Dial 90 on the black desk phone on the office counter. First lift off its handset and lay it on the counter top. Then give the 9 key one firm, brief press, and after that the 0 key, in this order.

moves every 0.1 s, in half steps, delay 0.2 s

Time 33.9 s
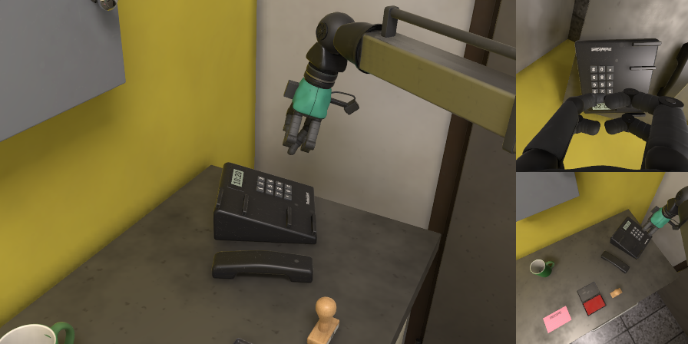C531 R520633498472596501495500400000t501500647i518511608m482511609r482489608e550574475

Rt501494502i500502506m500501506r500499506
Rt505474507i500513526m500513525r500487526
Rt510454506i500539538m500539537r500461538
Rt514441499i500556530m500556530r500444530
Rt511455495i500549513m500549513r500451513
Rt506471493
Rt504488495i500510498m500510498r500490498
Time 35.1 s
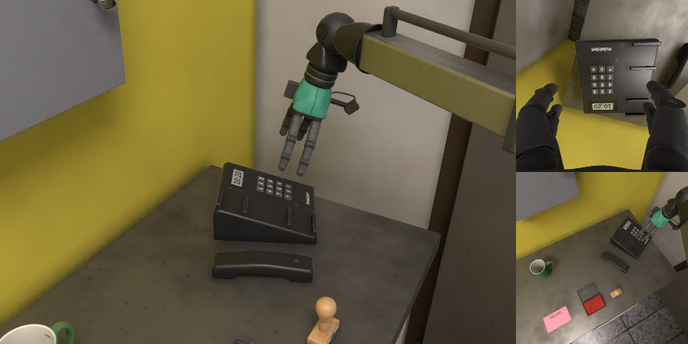C531 R520633498472596502495500400126t518426646i518573647m482574647r482427647e550574475

hold
hold
hold
hold
hold
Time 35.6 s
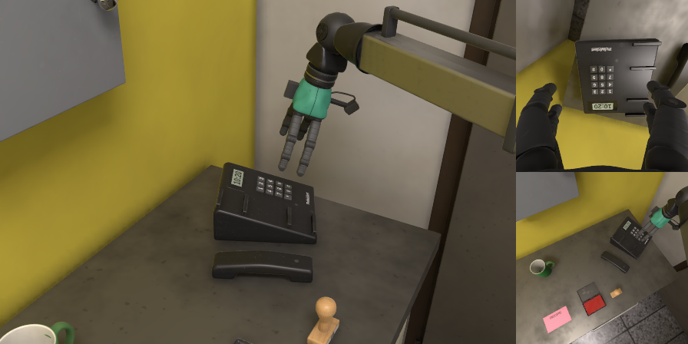C531 R520633498472596502495500400126t518426647i518574646m482574646r482426646e550574475

hold
hold
hold
hold
hold
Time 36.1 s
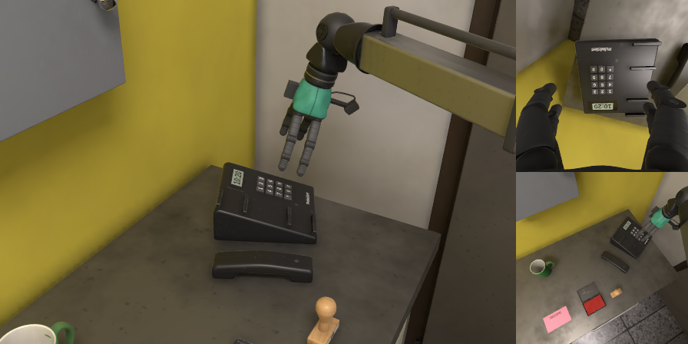C531 R520633498472596502495500400126t518426647i518574646m482574646r482426646e550574475

done
